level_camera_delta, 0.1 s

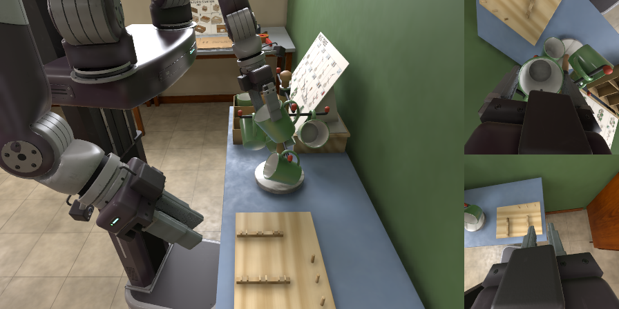R -74 334 282, 70 71 2, 4 0 -100, 26. L 79 368 702, 29 95 -14, -35 24 91, 86. Base. Camera 686, -2 58 81, 100 4 0

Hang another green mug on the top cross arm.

R498499501500500500500 L503508503501500487474 B500500500
